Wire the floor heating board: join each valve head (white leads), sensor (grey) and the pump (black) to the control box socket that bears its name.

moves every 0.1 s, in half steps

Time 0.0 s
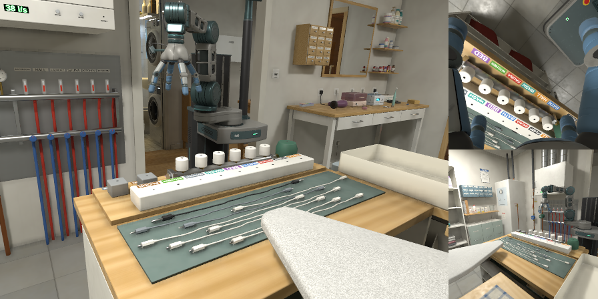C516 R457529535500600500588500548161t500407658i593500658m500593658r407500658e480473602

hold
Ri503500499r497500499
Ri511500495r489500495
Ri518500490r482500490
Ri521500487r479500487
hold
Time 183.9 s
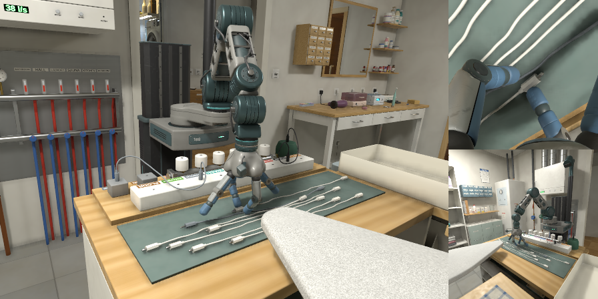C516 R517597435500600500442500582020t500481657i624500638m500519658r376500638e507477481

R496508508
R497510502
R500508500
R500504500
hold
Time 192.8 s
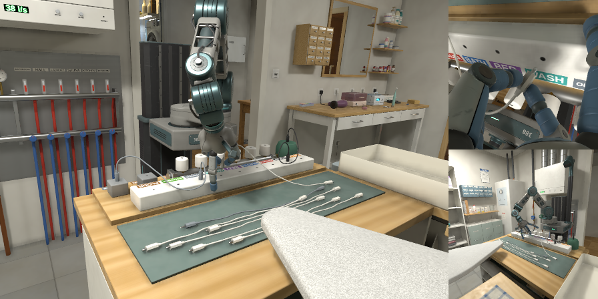C516 R503579473518581556405500531009t500486657i597500656m500514657r402500656e491473484

R500512500
hold
hold
R499504496t500507497m500489494
R497508492
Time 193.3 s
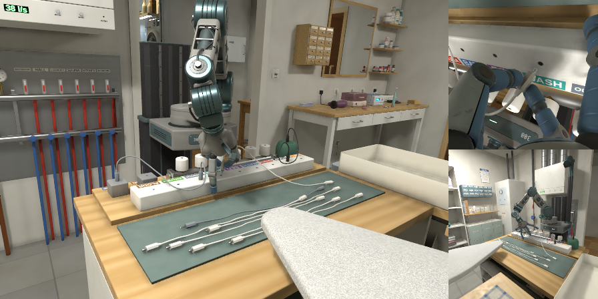C516 R502580472518581556405500531008t500486657i597500656m500513657r402500656e491474483

R497512492m500488494
R498510494t500507496
R499506496
hold
R499500496497500502500
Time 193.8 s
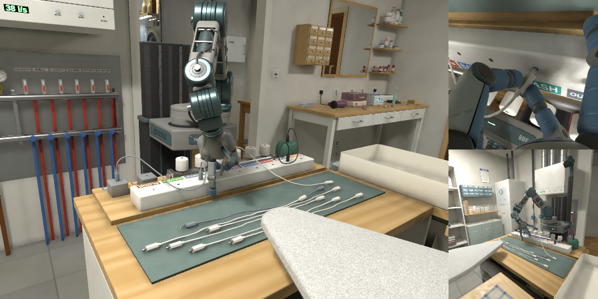C516 R502582471518581556405500531008t500487657i597500656m500513657r402500656e490475481

R498500494494500502500
R497500492494500502500
R498500489494500502500
R498500489494500502500
R498500494494500502500
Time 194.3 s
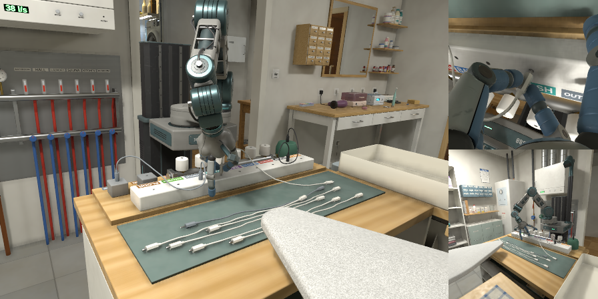C516 R502582469517584551405500531008t500487656i597500656m500513657r402500656e491474483

hold
R501500497498500501500
hold
hold
hold
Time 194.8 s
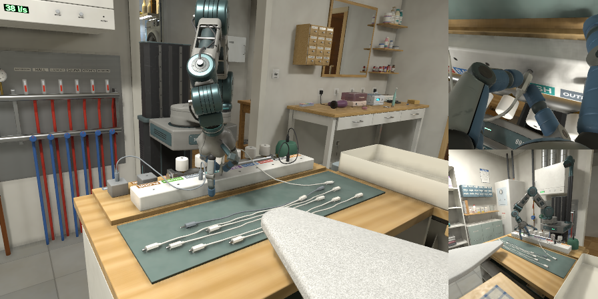C516 R502582469516585551405500531008t500487656i597500656m500513657r402500656e491473484

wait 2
Rt500512494i504500498m500479487r497500498
R498502501t500520488m500468477r496500498
R498504501t500523486i502500499m500465473r498500499
R500508500i499500501r501500501
R500512500i498500501
R500512500r502500501
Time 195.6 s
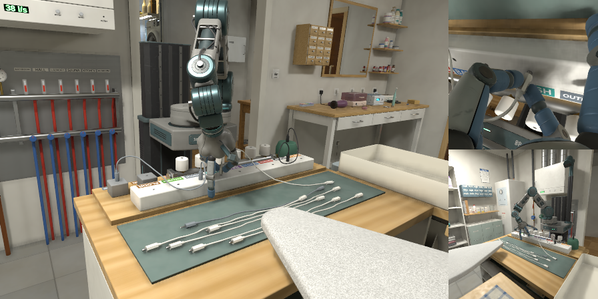C516 R501583469517585551405500531006t500488656i599500655m500512656r401500655e491474483

R500514500r502500501
R500516500
R500516500
R500510500
R500504500
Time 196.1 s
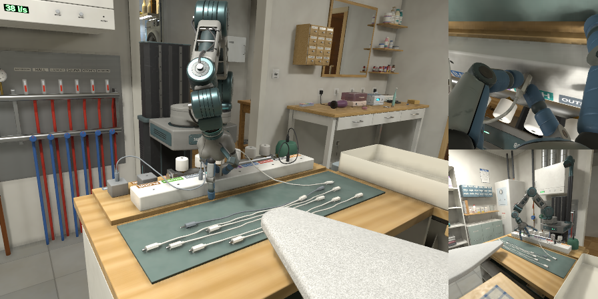C516 R501584469517585551405500531006t500488656i598500655m500512656r403500656e491474482

R500500500
hold
R500500500
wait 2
Rt500512494m500481489
Rt500499500m500500501
Rt500498500m500502500
Rt500496499m500504499
Rt500498500
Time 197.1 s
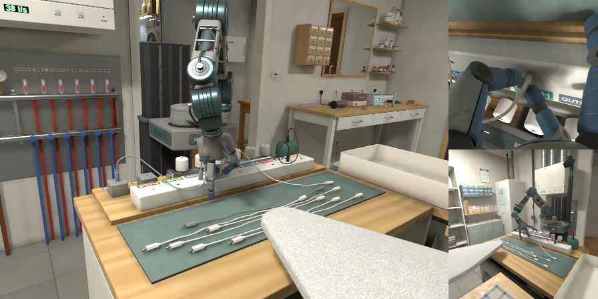C516 R501584469517585550405500531012t500484656i598500655m500515657r403500656e491474483

hold
Rt500499501i510500495r490500495
Rt500498501i515500491m500502501r485500491
Ri515500491r482500488
Rt500498500i514500490m500502501r484500488
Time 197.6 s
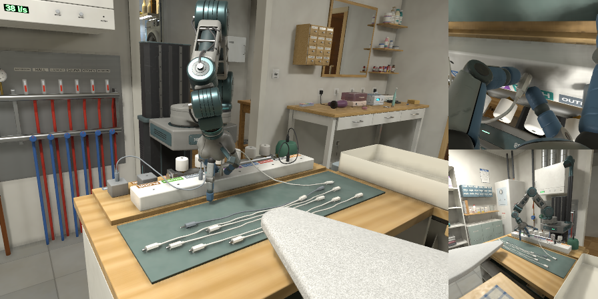C516 R501584469516585550405500531018t500482657i611500648m500518657r389500648e491474483

R500478500i511500492r489500492
R503440501t500499500i509500493r492500494
R511414505490494499500i506500495
R523412509474486500500r498500498
R536428515462478501500r499500499
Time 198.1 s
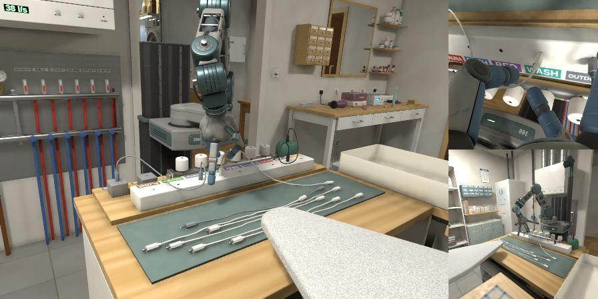C516 R503571469515588546404502529020t500481657i623500639m500519657r377500639e494466497

R545450518456472503500
R553470518457464504500
R564480520458458506500
R575488522464450504500
R584494526472444504500
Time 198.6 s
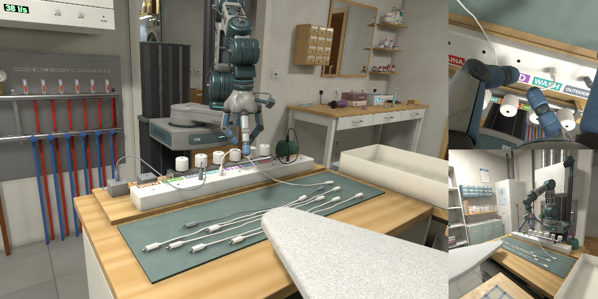C516 R519561473503600509400504491020t500480657i624500638m500519657r376500638e504459528

R589500525481438503500
R594506526491434501500
R597510527497434499500
R598512524499434498500
R597514527499432498500
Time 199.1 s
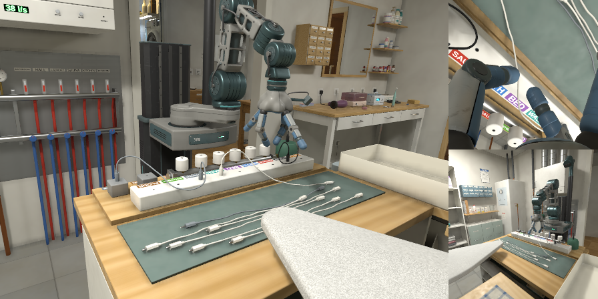C516 R543563480499600500423500437020t500480657i624500638m500519657r376500638e511460532

R595518528500434500500
R596520525502434499500
R596522525501434497500
R594526526501434497500
R594528526499434498500
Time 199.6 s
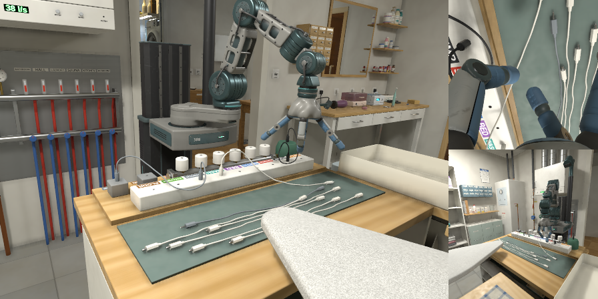C516 R569568487499600500474500403020t500480657i624500638m500519657r376500638e524463526

R593534525499436498500
R590540524501438497500
R581554521502444499500
R569574517499454498500
R547582512499468498500
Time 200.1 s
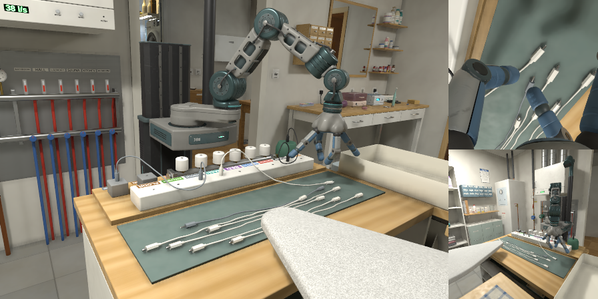C516 R591581493499600500527501404020t500480657i624500638m500519657r376500638e542473521

R521576506501484497500
R504554499
hold
R499504498
hold
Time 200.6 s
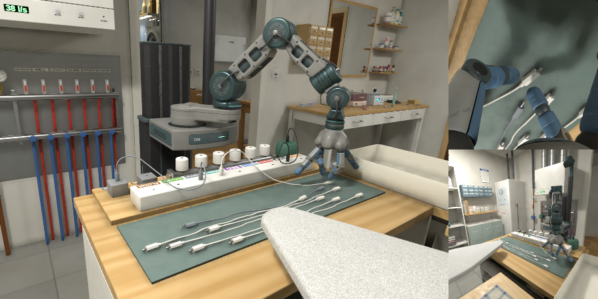C516 R594593494500600500534500406020t500480657i624500638m500519657r376500638e548479519

hold
hold
R503512491
R506524484500498500500
R504530485
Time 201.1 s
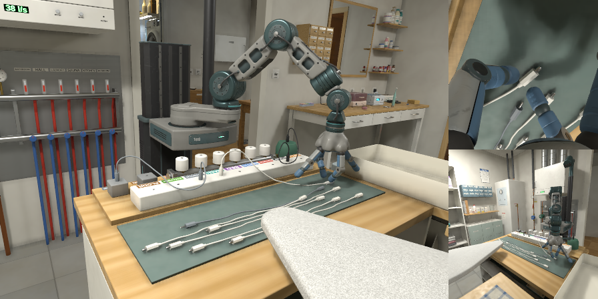C516 R595595492500600501534501406020t500480657i624500638m500519657r376500638e549481517

R503526493
R500514500
R500504500
hold
hold
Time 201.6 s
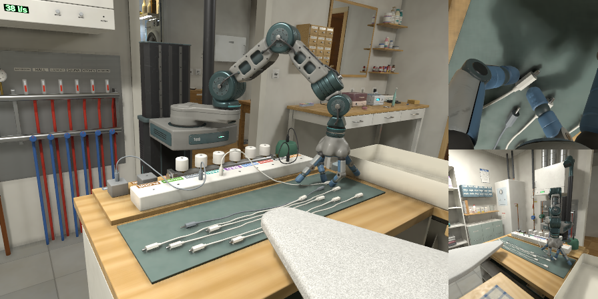C516 R595599491500600500535500406020t500481657i624500638m500519657r376500638e550483516

Rm500501501
Rt500504500m500496500
hold
Rt500505500m500495500
Rt500502499m500496498
Rt500502499i497500502m500495498r503500502
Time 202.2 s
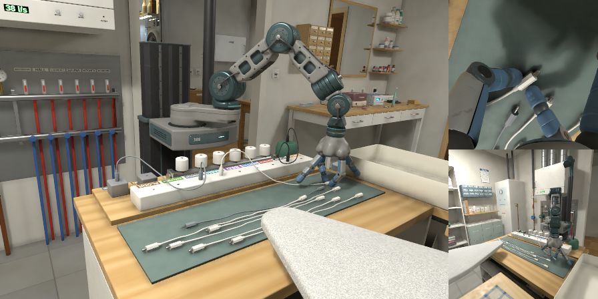C516 R595599491500600500535500406012t500485657i624500639m500516657r376500638e550483516

Rt500502499i496500504m500494498r504500504
Ri494500505r506500505
Ri493500505r507500505
Ri495500504r505500504
Rt500502499i495500504r505500504
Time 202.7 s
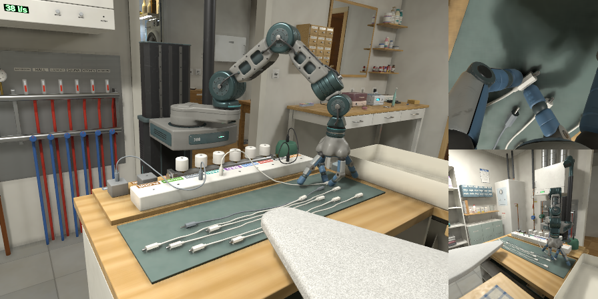C516 R595599491500600500535500406009t500486657i615500645m500514657r385500645e550483516

hold
Ri497500502r503500502
Ri499500500
Ri499500500
R498496501i499500500
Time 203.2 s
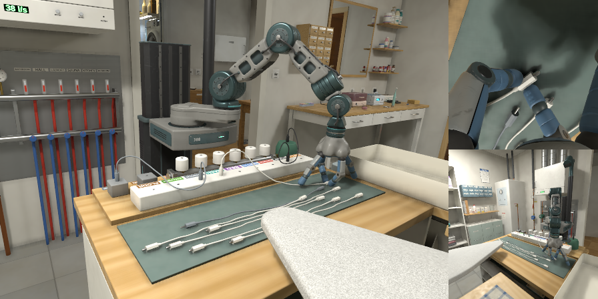C516 R595599491500600500535500406009t500486656i612500647m500514657r388500648e550483516

R498490501
R500476500
R500462500
R494438499501498502500
R484418498502496503500
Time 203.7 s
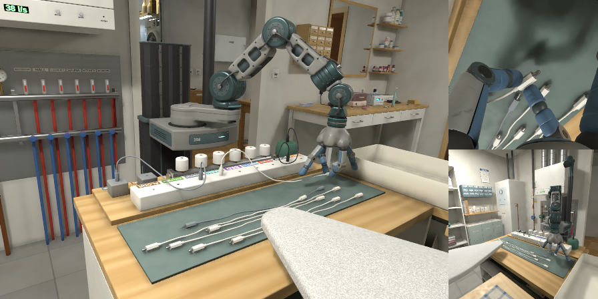C516 R595588491499600501536501407009t500486656i611500648m500514657r388500648e547479518

R460412498504486507500
R434418498507476510500
R416432496511470512500e445460510
R405444494513468516500
R399454495514464517500
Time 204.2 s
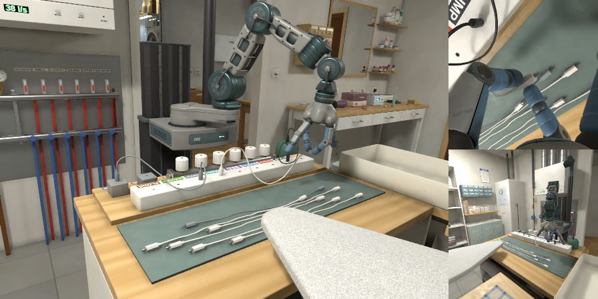C516 R575569490490599507556511418009t500486656i611500648m500514657r388500648e533468521

R396460495515464516500
R393468494517464515500
R393480494519464514500
R399506495519464514500
R408534496519468514500
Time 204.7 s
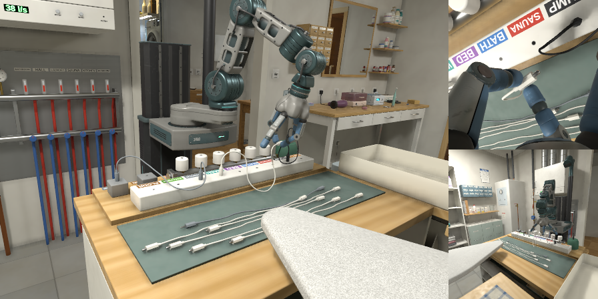C516 R547565489475596516577529443009t500486656i611500648m500514657r388500648e519463519

R438562498514478510500
R469580497506490506500
R490572499
R497554502
R498538501
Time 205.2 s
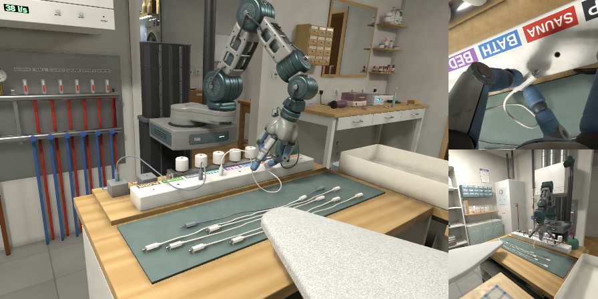C516 R541582489470594519579535450009t500486656i611500648m500514657r388500648e525467510

R498528501
R498518501
R498512501501500497500
R497508499508502494500
R494510499515506490500
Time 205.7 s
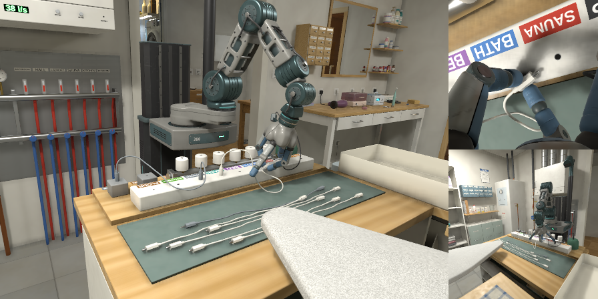C516 R541586489473594522580535451009t500486657i611500648m500513656r388500648e526469507

R493510497523510485500
R493510497533514481500
R492510496539516476500
R492510496541518475500
R493508497538518477500
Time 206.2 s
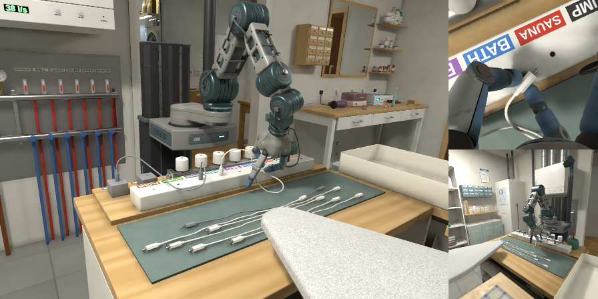C516 R540587488495586552579535450010t500486656i611500648m500514657r388500648e518473491

R494508499532514479500
R497508499520508487500
R499504503
R501494502
R503486501
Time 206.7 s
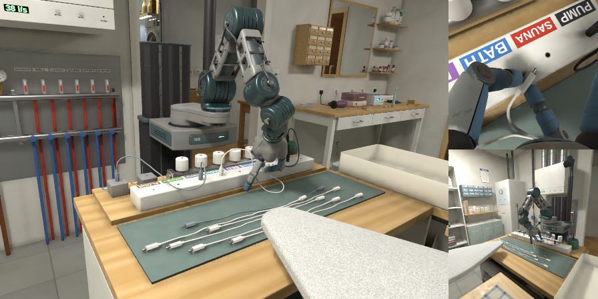C516 R540586488504579561580535450010t500486656i611500648m500515657r388500648e513478481

R502486499
hold
hold
hold
hold
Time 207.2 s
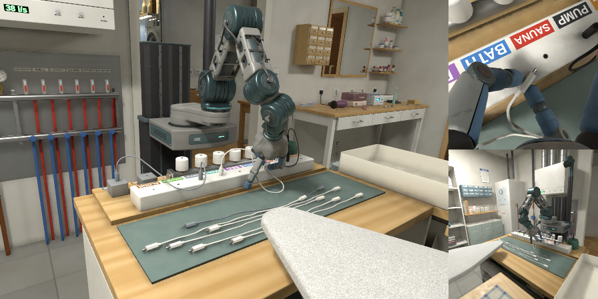C516 R540585488504579561580535451010t500486657i611500648m500514657r388500648e513477482

R500488500
R500478500
R500482500
hold
R500500500502500499500
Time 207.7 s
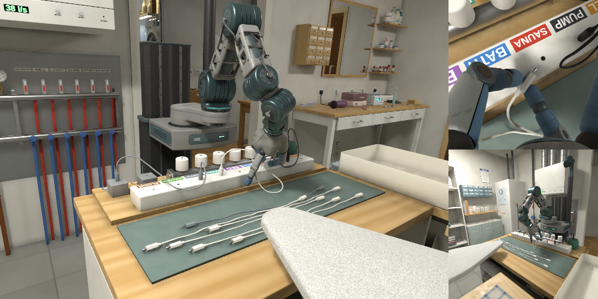C516 R540582488504579561580535450010t500486657i611500648m500514657r388500648e512475483

hold
R499500498
hold
R502500496 B499500500
R504500492 B496500500
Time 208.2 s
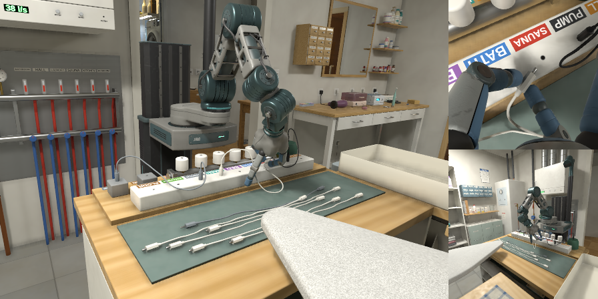C516 R540582488504579562580535451010t500486657i611500648m500514657r388500648e512476483

R508500487 B493500500
R512500485 B490500500
R512500482 B489500500
R511500483 B490500500
R508500487 B492500500
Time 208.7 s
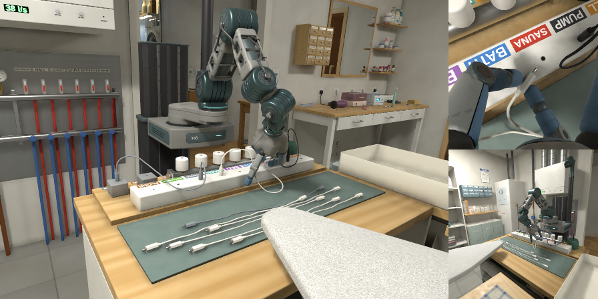C516 R540582488504579562580535451010t500486657i611500648m500514657r388500648e510478485

R504500492
hold
hold
R500500500
hold
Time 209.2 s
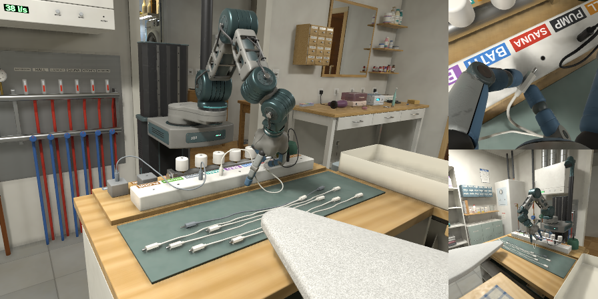C516 R540581488504579562580535451010t500486657i611500648m500514657r388500648e510479485

hold
R500464500t500503499m500494497r501500500
R497426502498502504500t500505498i498500502m500492496r505500503
R489408512492506513500i496500503r507500505
R479412523487510523500i494500504m500492496r506500504
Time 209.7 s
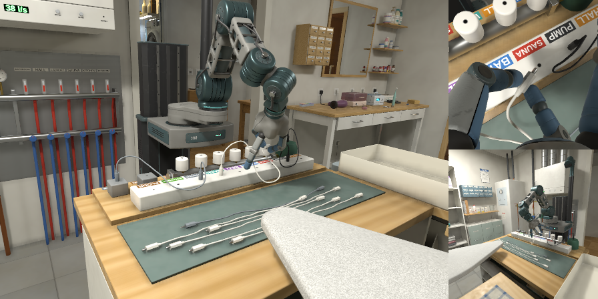C516 R539567489501581558576537447009t500487656i609500650m500514657r393500651e507472492

R471430532477514534500i493500504r508500504
R463450539472518540500i492500504r505500503
R461468543469522544500i493500504r505500503
R458478542465524545500
R458486542462524544500
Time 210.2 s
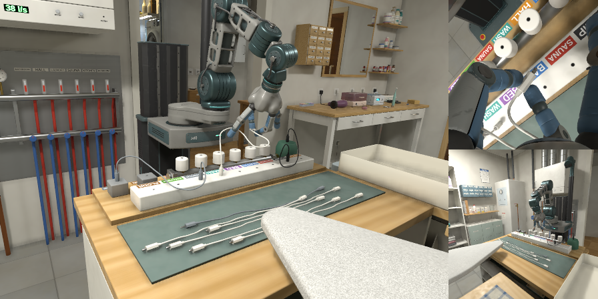C516 R528557499479591536548542423009t500487656i599500655m500514657r400500655e504461520

R459490544460522541500i498500501r501500500
R461496543459522539500
R458500542458524538500
R458506542455522537500r502500501
R460514541454522535500
